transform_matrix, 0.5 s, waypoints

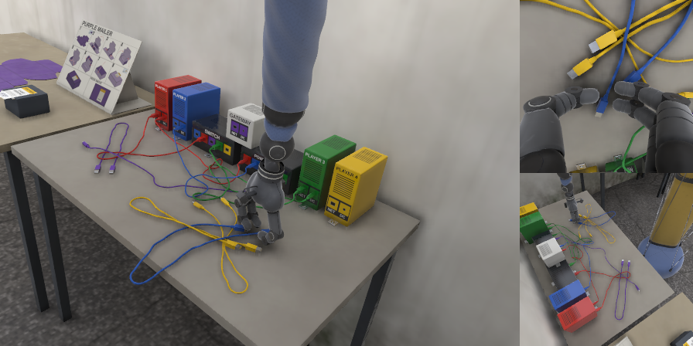R 330 -832 13, 8 6 -99, 83 54 10, 21, tips 0 -23 159, 15 21 160, -15 21 160. Base. Camera -518 -732 673, 86 -9 -50, -4 -99 11
matrix: -0.544 0.835 0.084 0.330 0.839 0.540 0.062 -0.832 0.006 0.104 -0.995 0.013; gripper: 0.021; thumb: 0.000 -0.023 0.159; index: 0.015 0.021 0.160; middle: -0.015 0.021 0.160
base: 0.000 0.000 0.000

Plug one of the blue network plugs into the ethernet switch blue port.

matrix: -0.543 0.835 0.090 0.330 0.840 0.539 0.064 -0.832 0.005 0.110 -0.994 0.005; gripper: 0.022; thumb: 0.000 -0.022 0.158; index: 0.015 0.022 0.161
base: 0.000 0.000 -0.001
